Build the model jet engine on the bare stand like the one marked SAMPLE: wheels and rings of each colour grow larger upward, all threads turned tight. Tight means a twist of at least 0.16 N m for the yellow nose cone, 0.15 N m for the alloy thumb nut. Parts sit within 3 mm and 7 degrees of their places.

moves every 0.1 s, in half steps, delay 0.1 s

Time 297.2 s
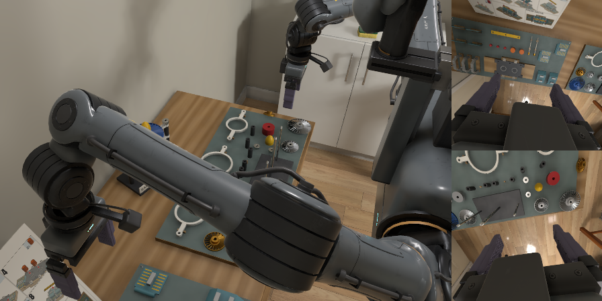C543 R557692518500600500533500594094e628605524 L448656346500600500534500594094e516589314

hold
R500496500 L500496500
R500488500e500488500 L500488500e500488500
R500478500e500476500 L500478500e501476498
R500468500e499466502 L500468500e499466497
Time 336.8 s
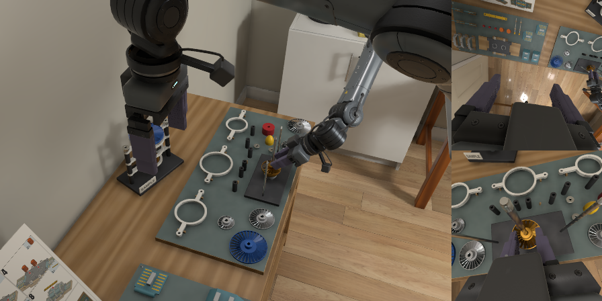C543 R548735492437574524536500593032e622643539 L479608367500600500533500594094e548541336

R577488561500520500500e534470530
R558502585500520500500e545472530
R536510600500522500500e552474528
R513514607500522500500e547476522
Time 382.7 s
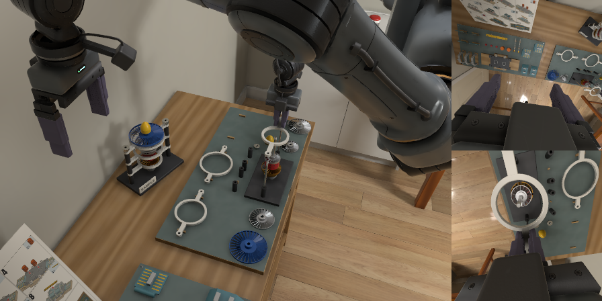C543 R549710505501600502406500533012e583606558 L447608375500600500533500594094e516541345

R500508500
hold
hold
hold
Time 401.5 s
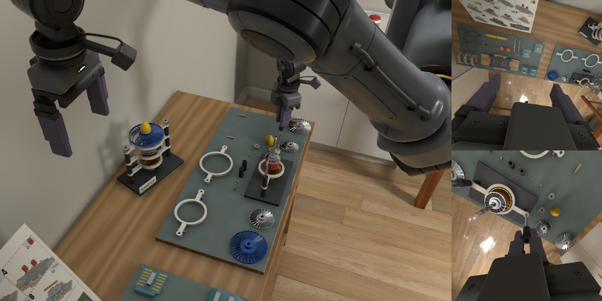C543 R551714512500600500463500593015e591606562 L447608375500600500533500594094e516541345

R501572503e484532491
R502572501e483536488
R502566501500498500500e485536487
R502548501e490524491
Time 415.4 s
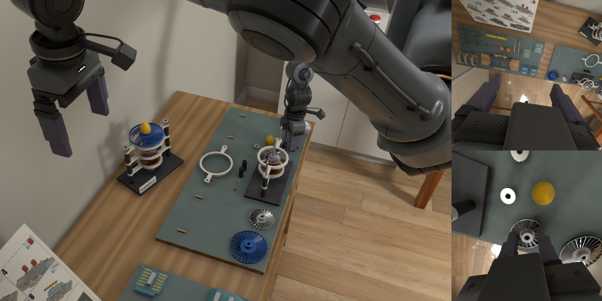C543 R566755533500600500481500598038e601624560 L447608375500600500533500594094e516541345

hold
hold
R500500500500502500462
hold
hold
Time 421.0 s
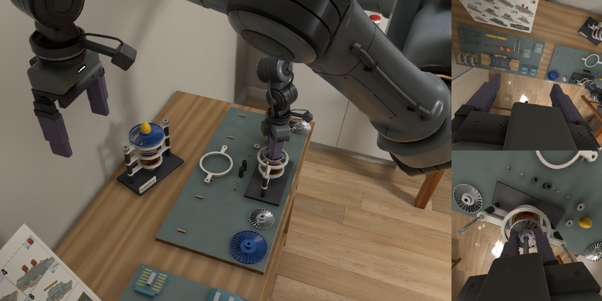C543 R544726492500600500476500597032e573621550 L447608375500600500533500594094e516541345

R473478498500494500500
R453494491498490499500
R430510481500486500500
R417522471500482500500
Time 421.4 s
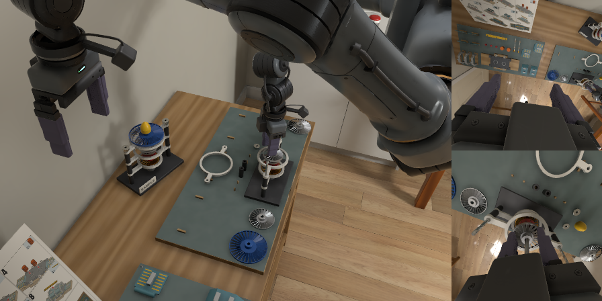C543 R539722491500600499471501596038e569618549 L447608375500600500533500594094e516541345

R423530452500480500500
R438534438500480500500e437520429
R464536423500480500500e446524427
R492536415501480503500e459530432
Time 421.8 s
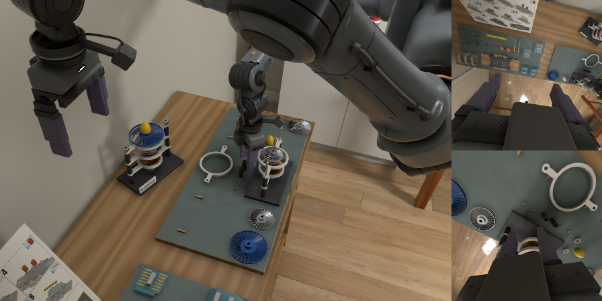C543 R522729481501600499458501591038e556622535 L447608375500600500533500594094e516541345

R522536415501480503500e471532440
R538532416500480500500e480532445
R548526423500480500500e486530453
R554522433500482500500e490524461
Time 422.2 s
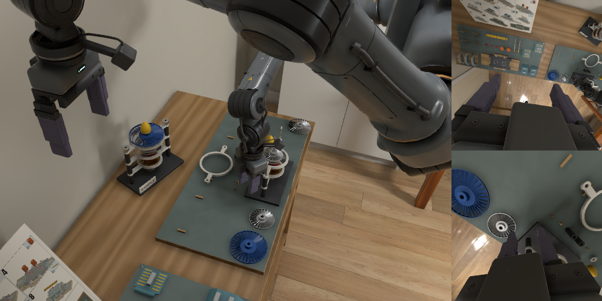C543 R525736462500600500444500583038e548629521 L447608375500600500533500594094e516541345

R545518454500486500500
R528512471500492500500
R515506488500496500500
hold
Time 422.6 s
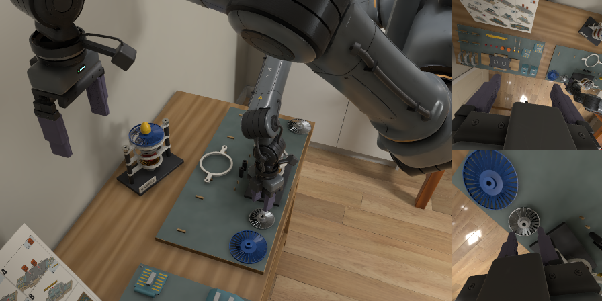C543 R534740451500600500435500576038e547634514 L447608375500600500533500594094e516541345

hold
hold
R500524500
R500546500
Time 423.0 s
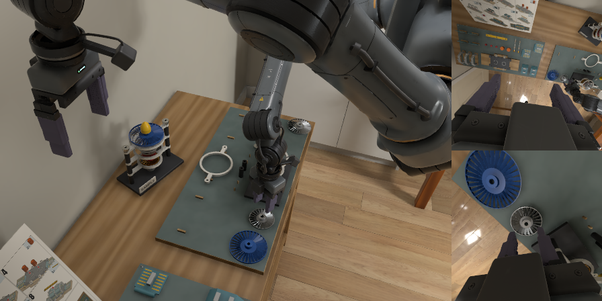C543 R534741451500600500435500576038e547634513 L447608375500600500533500594094e516541345

R503552499
R500548500
R500538500
R500526500
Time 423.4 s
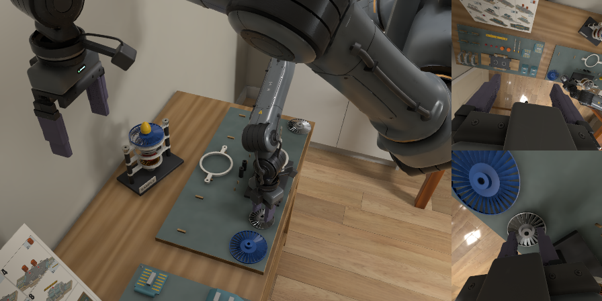C543 R535753450500600500435500576038e549640510 L447608375500600500533500594094e516541345

R500514500
hold
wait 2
R499500502500500500462
hold
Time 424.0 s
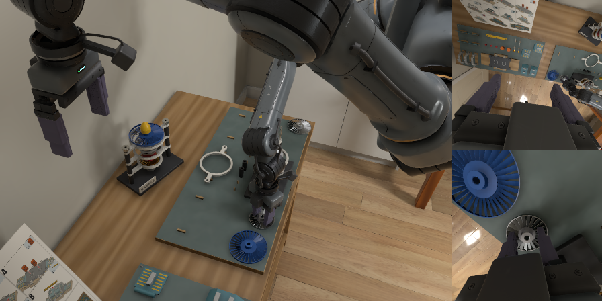C543 R535755450500600500435500576038e550642509 L447608375500600500533500594094e516541345

hold
hold
hold
hold
hold
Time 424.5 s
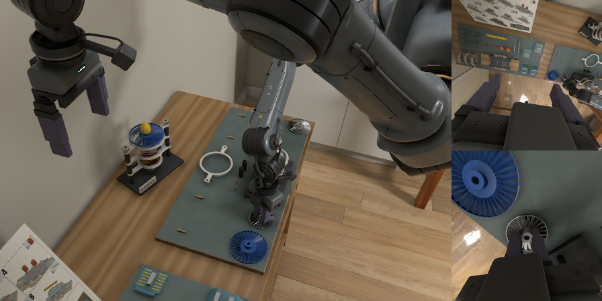C543 R535755451500600500435500576021e550642509 L447608375500600500533500594094e516541345

hold
R500490500
R500474500e491482508
R500454500e489472513
R500434500e489466522
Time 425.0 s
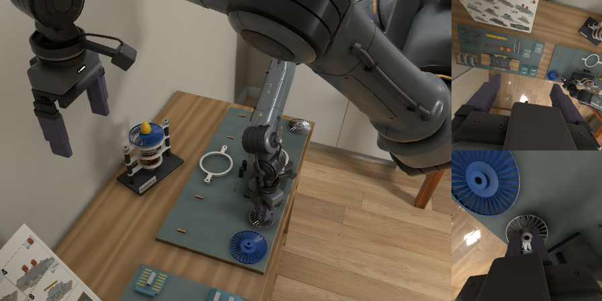C543 R535752451500600500435500576020e549640510 L447608375500600500533500594094e516541345

R499418502500502500500e487458525
R500408506e487450527
R501404511e489448526
R503404516e492446529
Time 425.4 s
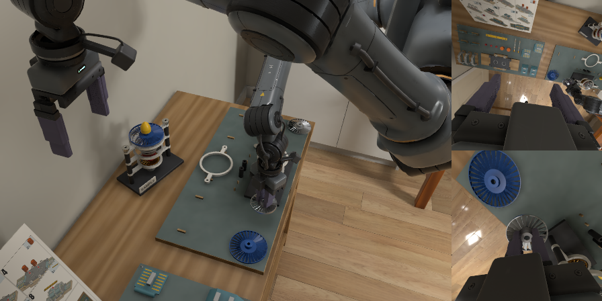C543 R535735451499600500435500576020e546631516 L447608375500600500533500594094e516541345

R506408525e495438534
R508412534500502500500e496422537
R511422550e509422549
R517440571501502498500e531442565
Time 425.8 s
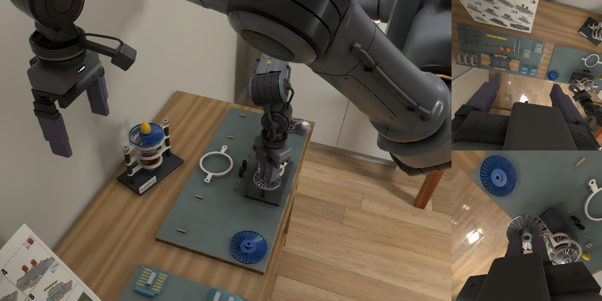C543 R536714457499600500436499577020e545616524 L447608375500600500533500594094e516541344

R520462587e551462576
R520482593e565478578
R521494591e572484576
R520500587500502500500e572488564
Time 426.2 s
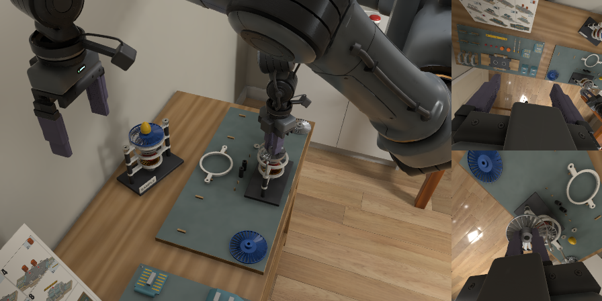C543 R540704475500600500437500577020e556607540 L447608375500600500533500594094e516541344

R514502572e563492550
R511506550e544492533
R506506527e524498516
R503504511
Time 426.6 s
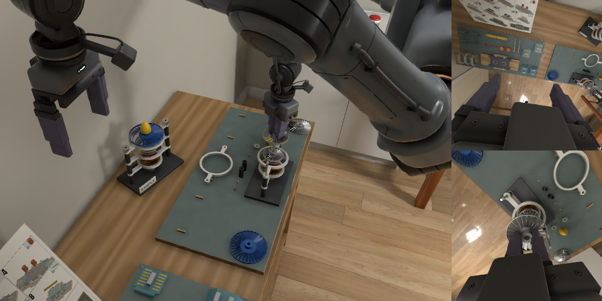C543 R544705490500600500437500578020e570604552 L447608375500600500533500594094e516541344

hold
R500500500
hold
R500502500
R501506498
R501508498
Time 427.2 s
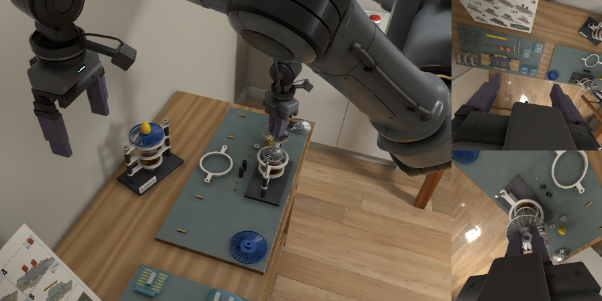C543 R544705492500600500437500578020e571605552 L447608375500600500533500594094e516541345

R500510500
R500510500
R500510500
R500508500
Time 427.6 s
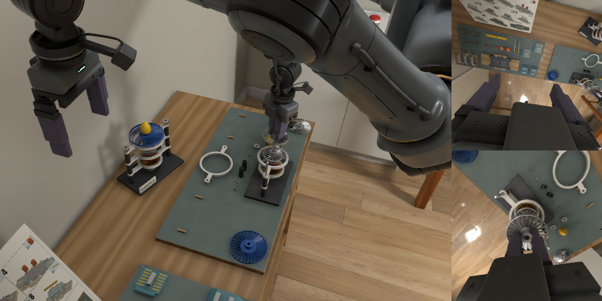C543 R544708492500600500437500578020e571606552 L447608375500600500533500594094e516541345

hold
hold
hold
R500518500
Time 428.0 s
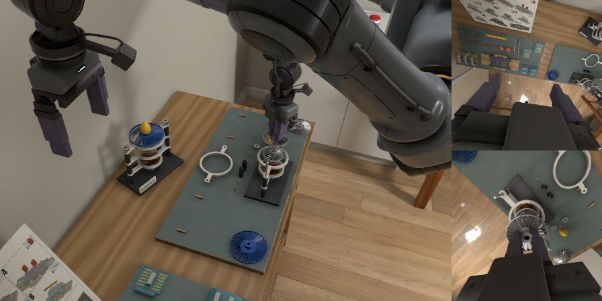C543 R544709492500600500437500578020e571607552 L447608375500600500533500594094e516541345

R500538500
R500550500
R500550500500500500500
R500540500
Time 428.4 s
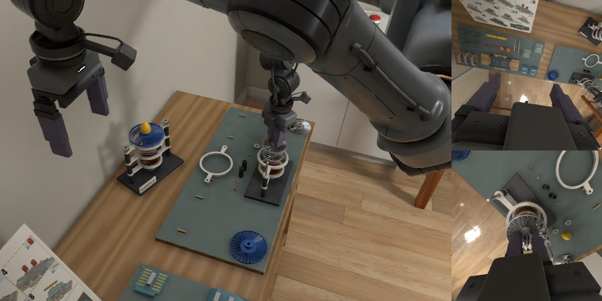C543 R544717492500600500437500578020e570611551 L447608375500600500533500594094e516541345

R500526500500500500512e494508494
R500512500e495500496
hold
hold
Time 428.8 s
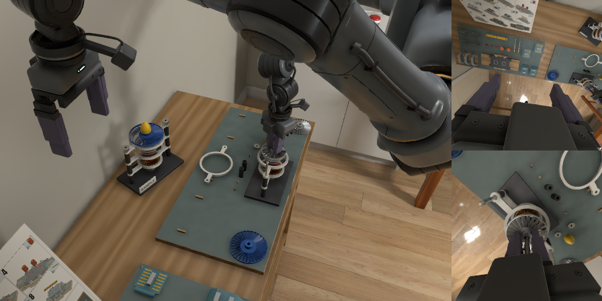C543 R544722492500600500437500578024e569614550 L447608375500600500533500594094e516541344

hold
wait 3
R500478500500502500500
R500450500500502500492
R493428502500506500500
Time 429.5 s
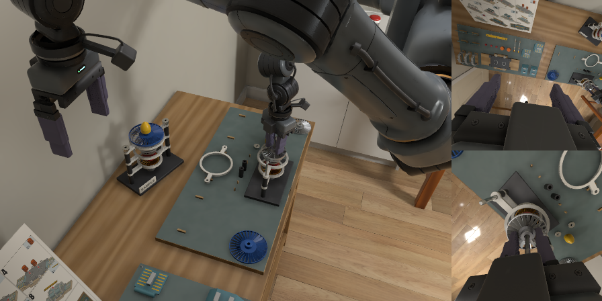C543 R544720491500600500438500578032e570613550 L447608375500600500533500594094e516541344

R484420503500510500500
R465446505500510500500
R449486506501508498500e478484489
R436530508501508498500e470510477
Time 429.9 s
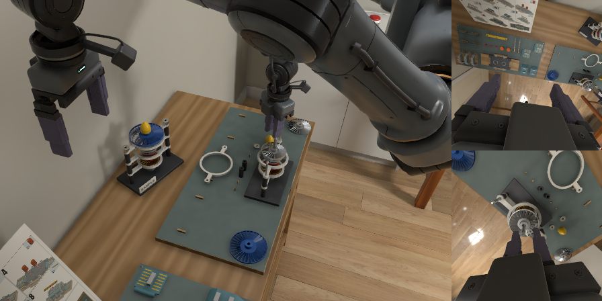C543 R540705492500600500442500582024e570605552 L447608375500600500533500594094e516541344

R431562511500510500500e469530473
R441582508500512500500e471542472
R451592509500512500500e473548468
R462598506499512502500
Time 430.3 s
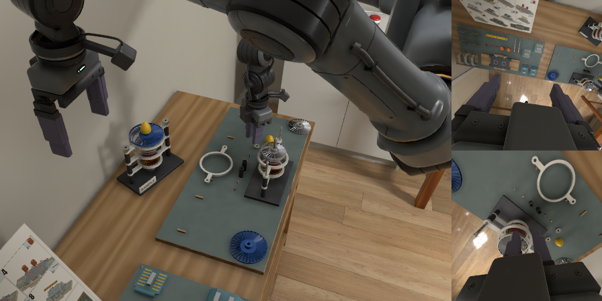C543 R526717494501600500449501586024e563610546 L447608375500600500533500594094e516541344

R475594504501510503500
R491574501502508501500
R496550501
R497526501499502502500
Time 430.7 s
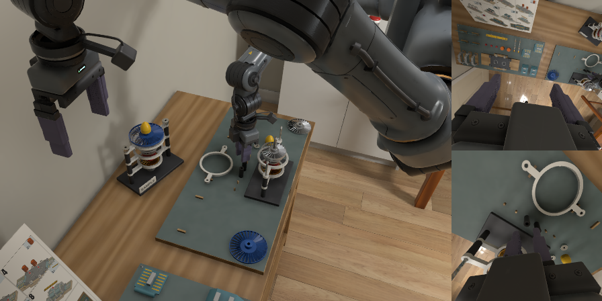C543 R520736495501600500456500590024e559622539 L447608375500600500533500594094e516541345

hold
hold
hold
R502516501
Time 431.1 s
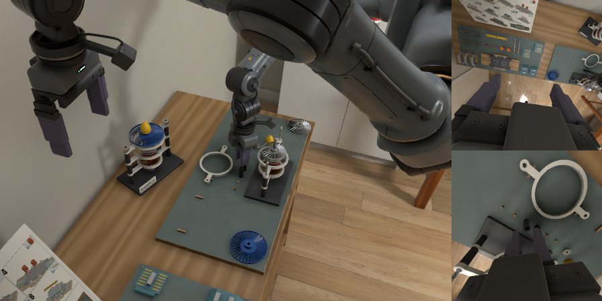C543 R520739495500600500457500590024e560624538 L447608375500600500533500594094e516541344

R502534501
R501540498
R499538497e493518483
R501530498
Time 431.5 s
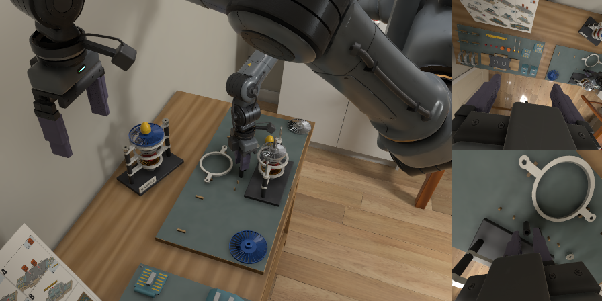C543 R520745496500600500457500590024e559628536 L447608375500600500533500594094e516541344

R502522501
hold
R500504500
R497500501
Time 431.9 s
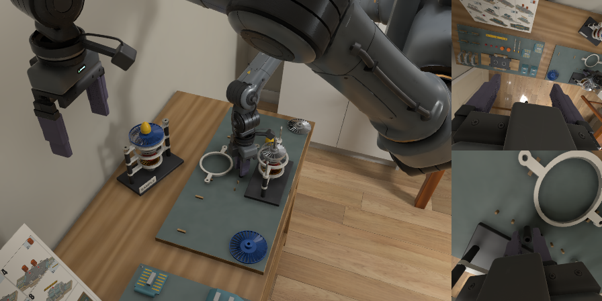C543 R520750495500600500457500590024e559630534 L447608375500600500533500594094e516541345

hold
R500498500500500500476
hold
R500500500
hold
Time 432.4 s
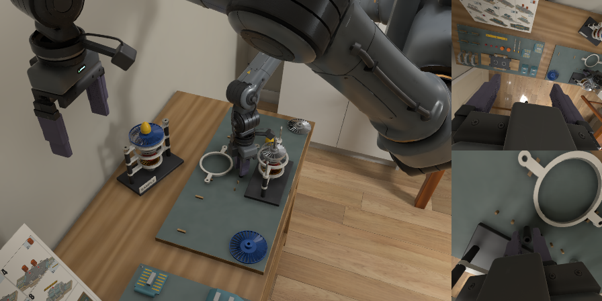C543 R520750495500600500457500590024e559630534 L447608375500600500533500594094e516541345

hold
hold
R500498500
R500484500
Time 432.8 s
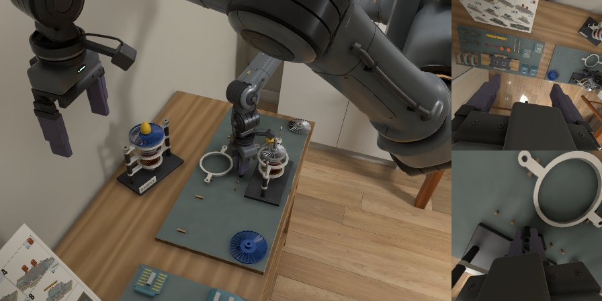C543 R520750495500600500457500590015e559630534 L447608375500600500533500594094e516541345

R500466500
R504448495
R508434488500502500500
R515422480501504498500e500458519
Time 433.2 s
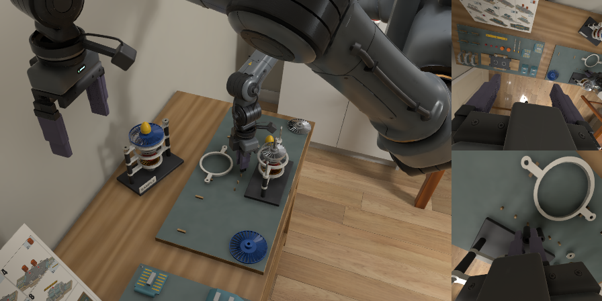C543 R521741494500600500457500590015e560626537 L447608375500600500533500594094e516541344

R520418471501504498500e497456516
R525420464e496460511
R530422459500502500500e496466507
R532426454500504500500e491468501
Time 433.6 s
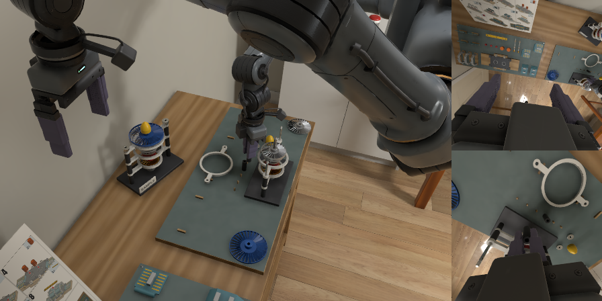C543 R526723488500600500459500591015e560617541 L447608375500600500533500594094e516541344

R536434449499504497500
R537444447
R535456451501502498500
R528476459e474482477
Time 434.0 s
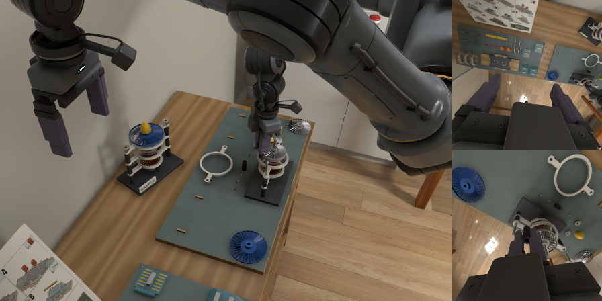C543 R533709476500600500461500592015e557611540 L447608375500600500533500594094e516541345

R518492470500502500500e474474477
R509498486
hold
hold
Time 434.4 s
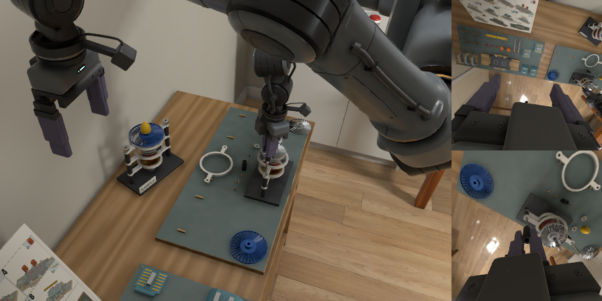C543 R537707471500600500462500593015e552608536 L447608375500600500533500594094e516541344

hold
hold
R500504500
R500508500
R500510500
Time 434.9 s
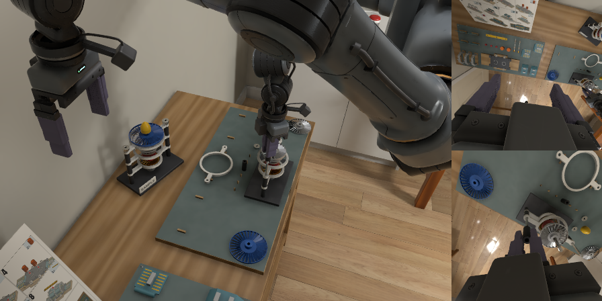C543 R537707471500600500462500593015e553608536 L447608375500600500533500594094e516541344

R500510500
R500510500
R500510500
R500506500
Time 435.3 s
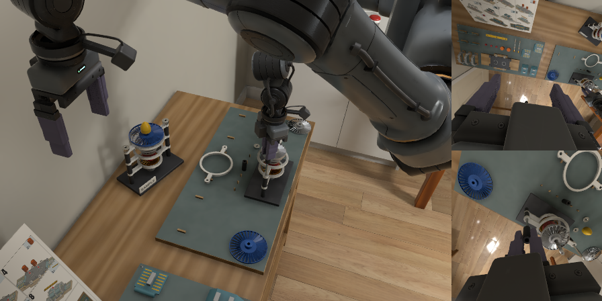C543 R537710471500600500462500593015e553609536 L447608375500600500533500594094e516541344

hold
hold
R500518500
R500536500
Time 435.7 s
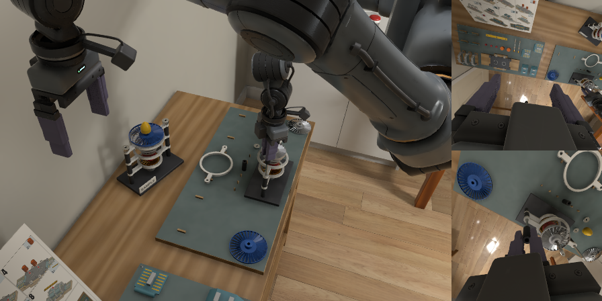C543 R537711471500600500462500593015e553610536 L447608375500600500533500594094e516541344

R500546500
R500546500
R500536500500500500500
R500524500500500500511
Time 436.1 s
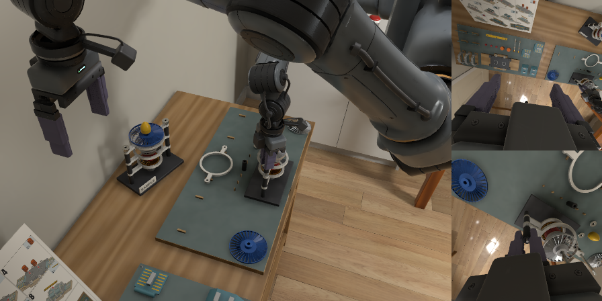C543 R537721471500600500462500593015e553616534 L447608375500600500533500594094e516541344

R500512500500500500500
hold
hold
hold
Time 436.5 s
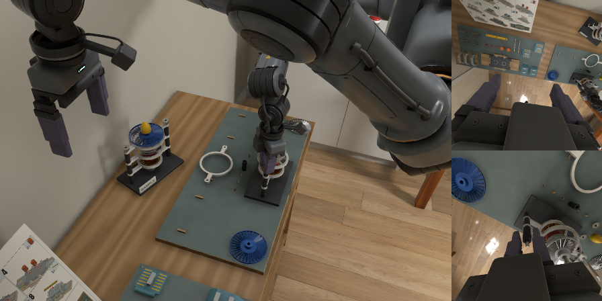C543 R537723471500600500462500593026e553618534 L447608375500600500533500594094e516541344

hold
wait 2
R500478500e494482498
R497458501e494468504
R489450509500504500500
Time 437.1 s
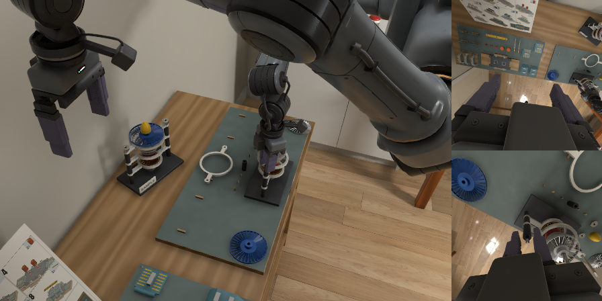C543 R537719471500600500462500593026e553616534 L447608375500600500533500594094e516541344

R479452518500508500500
R456472543500512500500
R441496563500514500500
R442522574500518500500
